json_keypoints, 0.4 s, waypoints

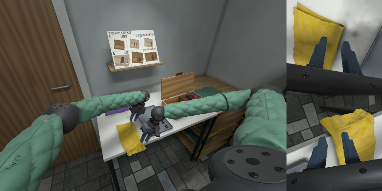R 511 -333 48, 8 42 -90, 16 89 43, 27. L 711 -370 49, 7 42 -91, -17 -89 -42, 27. Base. Head -35 32. Camera 135 -62 682, 69 -48 -54, -57 -82 0
{"right": {"points": [502.4, -383.1, 156.8, 507.6, -353.7, 38.2, 515.3, -311.6, 58.4]}, "left": {"points": [701.9, -419.6, 157.9, 706.7, -390.8, 39.2, 714.5, -348.6, 59.2]}, "base": [0.0, 0.0, 0.000], "head": [-0.611, 0.560]}

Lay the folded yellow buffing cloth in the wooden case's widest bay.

{"right": {"points": [501.8, -386.3, 261.8, 507.0, -356.8, 143.2, 514.7, -314.7, 163.4]}, "left": {"points": [701.2, -422.7, 263.3, 706.1, -393.9, 144.6, 713.9, -351.7, 164.6]}, "head": [-0.609, 0.560]}
